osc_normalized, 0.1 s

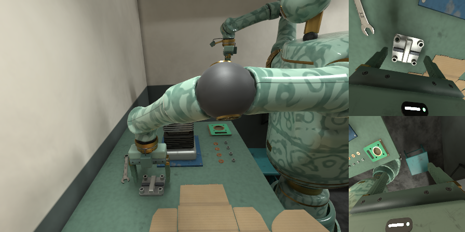R 301 -412 297, 0 0 -100, 0 -100 0, 105. L 570 225 41, 0 -1 -100, -99 -15 0, 97. Base. Camera 380 678 458, 20 -90 -38, -98 -19 -6

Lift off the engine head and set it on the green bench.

[0.000, 0.000, 0.000, 0.000, 0.000, 0.000, -0.91, -0.047, 0.027, 0.069, 0.000, 0.000, 0.000, -0.75, 0.000, 0.000, 0.000]
